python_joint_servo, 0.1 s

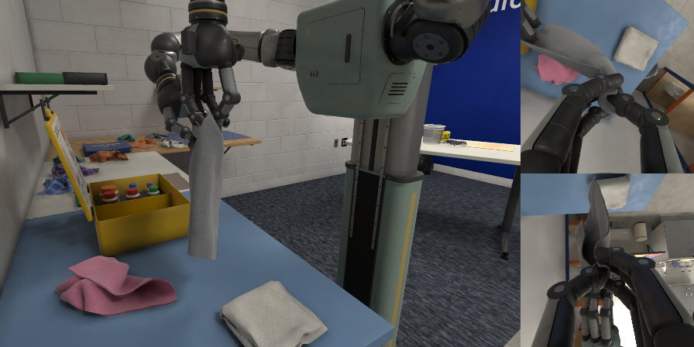R joints 102 51 -110 115 -29 28 -19, 478 -26 315, -8 79 -61, -99 -10 0, 0, tips 0 -9 145, 23 -6 143, 0 8 149, -23 -4 145. L joints 132 23 -119 109 -67 32 110, 490 105 360, 0 1 -100, -45 89 1, 1, tips 0 8 143, 23 10 142, 0 -11 148, -23 4 143. Torso joints 773. Base. Camera 676 580 412, -49 -83 -28, -86 51 1
right.servo_j([1.789, 0.894, -1.921, 2.003, -0.504, 0.484, -0.338])
right.gripper.move(0.000)
right.move_thumb(0.000, -0.009, 0.145)
right.move_index(0.023, -0.006, 0.143)
right.move_middle(0.000, 0.008, 0.149)
right.move_ring(-0.023, -0.004, 0.145)
left.servo_j([2.297, 0.394, -2.079, 1.901, -1.175, 0.559, 1.916])
left.gripper.move(0.001)
left.move_thumb(0.000, 0.008, 0.143)
left.move_index(0.023, 0.010, 0.142)
left.move_middle(0.000, -0.011, 0.148)
left.move_ring(-0.023, 0.004, 0.143)
torso.move(0.773)
base.move(0.000, 0.000, 0.000)

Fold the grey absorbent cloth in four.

right.servo_j([1.881, 0.871, -1.902, 2.026, -0.597, 0.471, -0.266])
right.move_thumb(0.000, 0.003, 0.138)
right.move_index(0.023, -0.007, 0.143)
right.move_middle(0.000, -0.007, 0.144)
right.move_ring(-0.023, -0.007, 0.143)
left.servo_j([2.296, 0.399, -2.111, 1.921, -1.139, 0.540, 1.849])
left.gripper.move(0.000)
left.move_thumb(0.000, -0.007, 0.135)
left.move_middle(0.000, 0.007, 0.141)
left.move_ring(-0.023, 0.006, 0.142)
torso.move(0.771)
